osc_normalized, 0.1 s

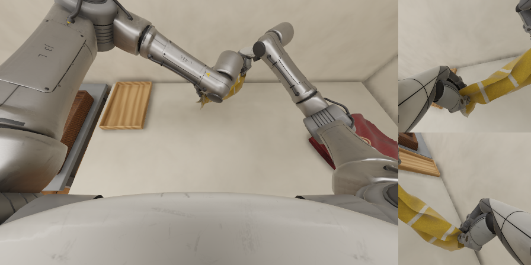R 748 -209 257, 2 -3 -100, 79 61 0, 0, tips 16 36 134, 23 49 134, 6 52 135, -11 51 131. L 597 -34 256, 0 0 -100, -80 -60 0, 0, tips 19 -49 132, 25 -65 135, 6 -65 135, -11 -61 132. Base. Head 0 60. Camera 124 -2 737, 49 0 -87, 0 -100 0

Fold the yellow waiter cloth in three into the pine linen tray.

[0.029, -0.017, 0.022, -0.006, -0.004, 0.043, 1.00, 0.000, 0.000, 0.000, 0.000, 0.000, 0.000, 0.000, 0.000, 0.000, 0.000, 0.000, 0.000, -0.003, -0.044, 0.022, 0.000, 0.001, 0.044, 1.00, 0.000, 0.000, 0.000, 0.000, 0.000, 0.000, 0.000, 0.000, 0.000, 0.000, 0.000, 0.000, 0.000, 0.000, 0.000, 0.000, 0.000]
